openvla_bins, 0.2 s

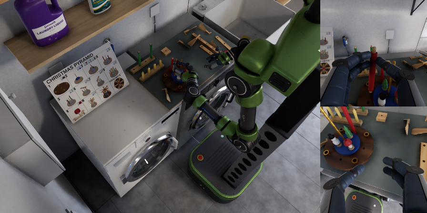R 294 -268 1589, -65 10 75, 43 -77 47, 39, tips 0 -28 145, 12 27 147, -12 27 147. L 97 -243 1464, -55 -69 47, 83 -41 37, 8, tips 0 12 145, 12 -13 146, -12 -13 147. Base. Camera 2198, 1 -51 -86

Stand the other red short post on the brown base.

128 128 128 128 128 128 80 128 128 128 128 128 128 128 128 128 160 139 142 138 141 137 0 128 128 128 128 128 128 128 128 128 128 128 128
